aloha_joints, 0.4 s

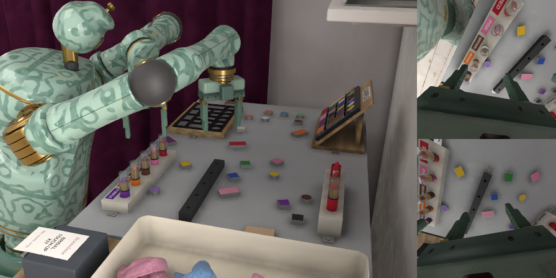R joints 138 15 -99 82 -101 113 -82, 561 -45 162, 1 0 -100, 94 35 1, 80. L joints 143 -4 -87 99 154 -105 50, 370 -96 158, 2 1 -100, 100 7 2, 80. Torso joints 129. Base. Camera 534 -1159 590, -1 92 -39, 100 1 0
[2.491, -0.071, -1.513, 1.721, 2.688, -1.827, 0.865, 0.73, 2.412, 0.263, -1.724, 1.439, -1.760, 1.975, -1.423, 0.73, 0.129, 0.000, 0.000, 0.000]

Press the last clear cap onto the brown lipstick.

[2.497, -0.076, -1.510, 1.701, 2.698, -1.837, 0.858, 0.73, 2.412, 0.264, -1.723, 1.440, -1.760, 1.975, -1.423, 0.73, 0.129, 0.000, 0.000, 0.000]
